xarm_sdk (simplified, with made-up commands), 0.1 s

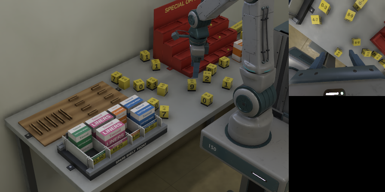R -17 -327 165, 1 -1 -100, -70 -71 0, 74. Base. Camera 1174 622 1115, -56 -59 -58, -72 69 0
arm.set_servo_cartesian([-16.6, -326.5, 164.8, -179.9, -0.8, -44.5])
arm.set_gripper_position(575)
base.move(0.0, 0.0, 0.0)

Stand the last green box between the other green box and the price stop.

arm.set_servo_cartesian([-73.8, -326.0, 164.0, -180.5, -0.6, -50.4])
base.move(0.2, 0.0, 0.0)
